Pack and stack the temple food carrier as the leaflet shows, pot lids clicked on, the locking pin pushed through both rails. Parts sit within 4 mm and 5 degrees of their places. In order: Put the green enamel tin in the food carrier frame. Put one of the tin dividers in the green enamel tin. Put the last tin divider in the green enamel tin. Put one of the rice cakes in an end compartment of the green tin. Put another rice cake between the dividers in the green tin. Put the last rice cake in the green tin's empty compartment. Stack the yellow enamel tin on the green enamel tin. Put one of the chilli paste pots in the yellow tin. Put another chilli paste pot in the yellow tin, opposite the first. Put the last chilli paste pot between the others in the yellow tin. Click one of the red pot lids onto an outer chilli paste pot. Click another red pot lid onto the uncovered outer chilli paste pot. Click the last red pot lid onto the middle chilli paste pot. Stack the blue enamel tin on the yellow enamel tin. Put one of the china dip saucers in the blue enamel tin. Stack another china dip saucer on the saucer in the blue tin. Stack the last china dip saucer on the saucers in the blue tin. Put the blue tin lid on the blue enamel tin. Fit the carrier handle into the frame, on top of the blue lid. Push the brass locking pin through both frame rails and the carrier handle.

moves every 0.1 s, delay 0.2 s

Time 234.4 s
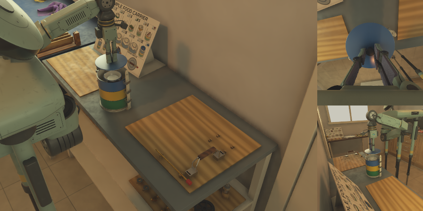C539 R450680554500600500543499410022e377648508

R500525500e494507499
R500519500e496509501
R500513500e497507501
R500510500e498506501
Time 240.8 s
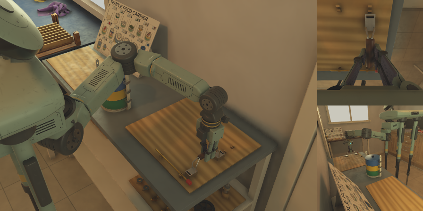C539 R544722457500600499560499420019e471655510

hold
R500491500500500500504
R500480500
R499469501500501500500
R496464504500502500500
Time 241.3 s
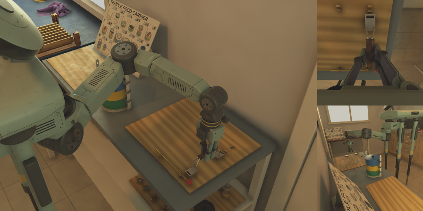C539 R544720457500600499560499420019e470653510

R490458510500504500500
R484454517500506500500
R477456525501508500500
R472462530501510500500
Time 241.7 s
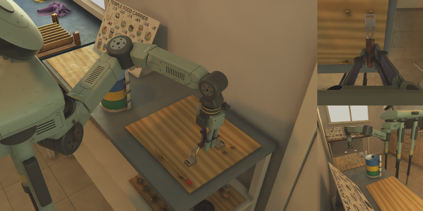C539 R541704460501600499556499417019e464646511

R468468534500512501500
R466474536500513501500e462502515
R464478538500514501500
R463482538500514501500
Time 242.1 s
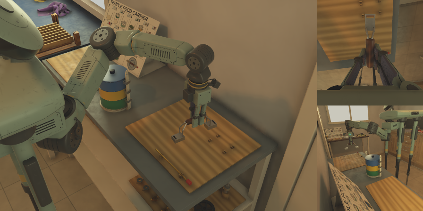C539 R529689473501600500543499410019e448643516

R463485539500514501500
R462487540501515501500
R461488541501515501500e455503504
R462489540500514501500e454498500
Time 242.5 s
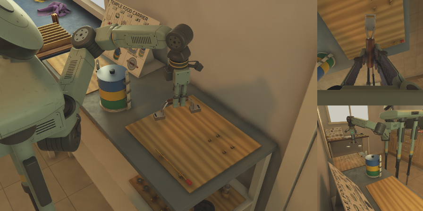C539 R513681488501600500524499403019e430646521

R461489541500514500500e452494495
R462489540500514500500e455495493
R462489540500514501500e457493490
R463489540500514501500e462495490
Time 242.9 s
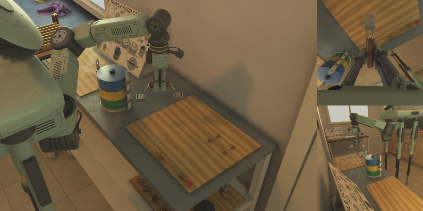C539 R497676505501600500503500400019e410645519

R462489540501515500500e465494488
R461489541501515500500e467495487
R462490540501514500500e473498489
R462491541500514501500e475496488
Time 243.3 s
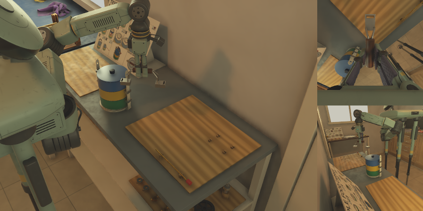C539 R481672522501600499481500402019e395643514

R462492541500515501500e480497490
R462493540501515501500e481496489
R462496540501515500500e483496489
R464499538501514500500e486501493
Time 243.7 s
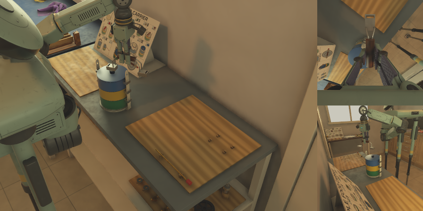C539 R465668539500600499461499408019e385642510

R472506529500510500500e490507498
R482510519500507500500e492504497
R492508510e496499497
hold
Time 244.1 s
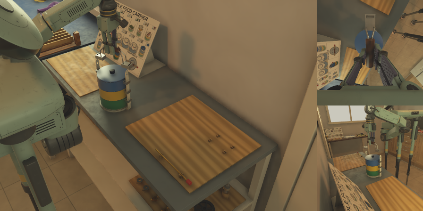C539 R451669553501600499446499416019e380643507

hold
hold
R500505499501500501500
R500511498501500502500
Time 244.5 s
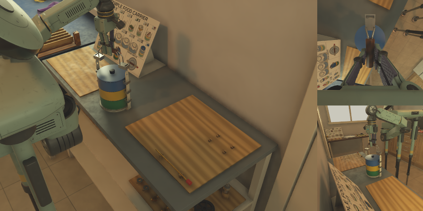C539 R450670554500600499444500417019e380643507

R500514499
R500513500
R500515500
R500517500
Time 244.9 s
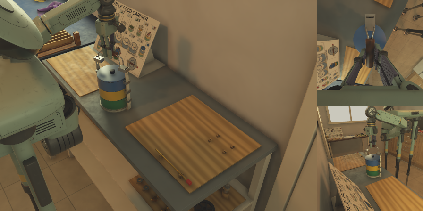C539 R450675554498600500444499417019e379645507

R500517500
R500514500
R500507500
hold
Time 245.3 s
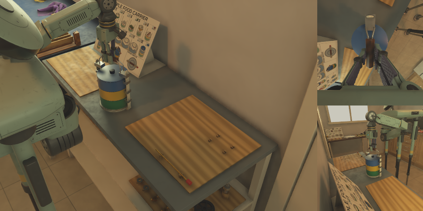C539 R450682554498600500444499417019e377648508

hold
R500501500501500500515
hold
hold
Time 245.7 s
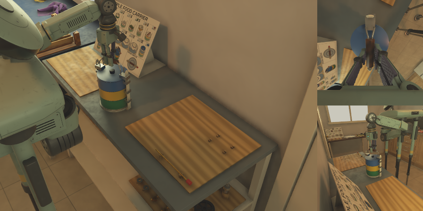C539 R450683554499600500444499417019e377648508

hold
hold
hold
hold
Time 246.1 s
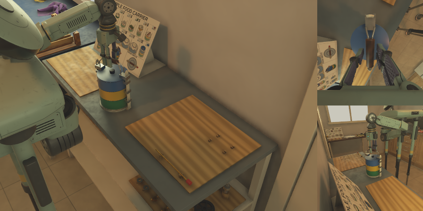C539 R450683554499600501444500417034e377648508

hold
R500490500
R500479499
R502473497
R506474492499500500500
R514482478499501499500
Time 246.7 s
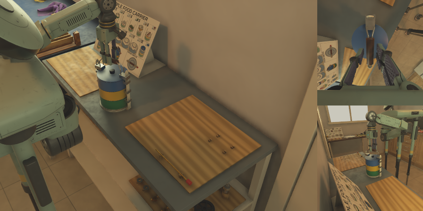C539 R450677554499600501444500417034e379645507

R523493464499503499500
R527503456500504500500
R528510456499504500500
R529514455499503499500
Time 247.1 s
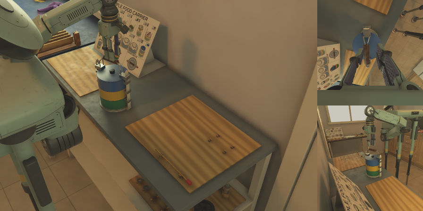C539 R457671543499600500442500418034e380642507

R528517456499503499500
R527518457499503500500e511496504
R528519457499504500500
R527520458499504499500
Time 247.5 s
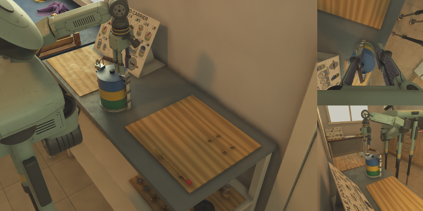C539 R469677524500600500438500421034e384641508

R527521457499504499500
R527520457499503500500
R527520458500503500500e531509516
R528521457500503499500e536512517
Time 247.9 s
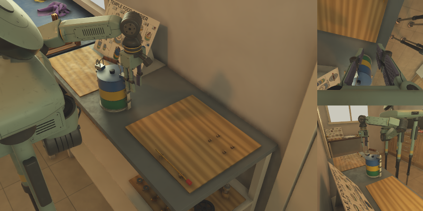C539 R480686507500600500434500425034e393639512

R528521457499503499500e538508514
R527520457499503500500e543512515
R526519458499504499500e546512512
R527521457499504499500e546506507
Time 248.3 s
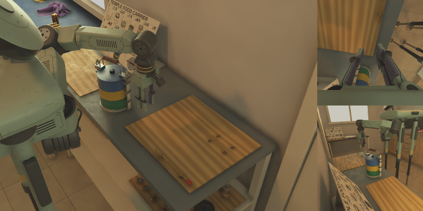C539 R492694489499600500431500428034e410643519

R527520458500503499500e550508504
R527520458500503500500e555515503
R527520458499504500500e555512498
R527519458500504499500e552504492
